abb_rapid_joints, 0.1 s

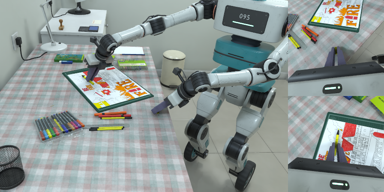R joints 71 29 -61 29 -146 82 101, 622 -543 773, 3 -51 -86, -98 15 -12, 10. L joints 61 -5 -49 38 -106 65 -59, 604 -125 767, 7 -66 -75, -99 -11 0, 10. Torso joints 287. Camera 1399 425 1379, -69 -54 -49, -64 76 6
T_ROB_R: MoveAbsJ [71.3,29.0,-61.1,28.6,-145.5,82.1,100.7], vmax, fine, tool0;
T_ROB_R: g_MoveTo 10.0;
T_ROB_L: MoveAbsJ [61.2,-5.3,-49.3,38.4,-105.8,65.1,-58.7], vmax, fine, tool0;
T_ROB_L: g_MoveTo 10.5;
Set_torso [287.1];

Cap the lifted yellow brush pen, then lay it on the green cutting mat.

T_ROB_R: MoveAbsJ [71.4,30.8,-62.6,32.5,-143.7,83.7,101.9], vmax, fine, tool0;
T_ROB_R: g_MoveTo 0.0;
T_ROB_L: MoveAbsJ [61.6,-5.6,-49.2,38.2,-105.9,65.3,-57.7], vmax, fine, tool0;
T_ROB_L: g_MoveTo 0.0;
